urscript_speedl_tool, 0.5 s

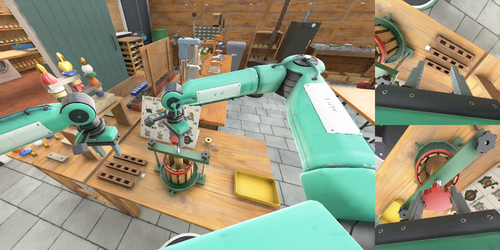R -45 404 348, 0 100 -1, -64 0 77, 50. L -295 404 286, 0 100 1, -100 0 -4, 51. Base. Camera 698, 0 67 74, 100 0 0

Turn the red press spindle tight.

speedl(in_tool([0.000, -0.001, 0.000, 0.00, 0.00, -0.31]), a=5) # right
rq_move(106) # right
speedl(in_tool([0.000, 0.000, 0.000, 0.00, 0.00, 0.00]), a=5) # left
rq_move(136) # left
set_base([0.000, 0.000, 0.000])
